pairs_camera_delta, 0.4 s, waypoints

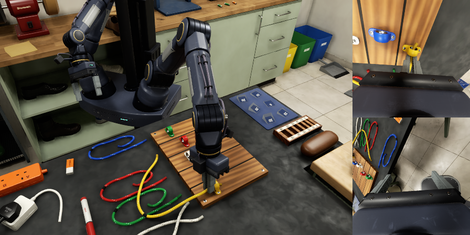R -344 -87 1058, 22 97 8, -83 14 54, 110. L 95 202 786, 6 89 44, 62 32 -72, 6. Camera 1558, -1 -77 -64

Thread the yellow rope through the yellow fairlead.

R: position x=+0 y=+0 z=+0 | L: position x=+1 y=-1 z=-1 grip=+36
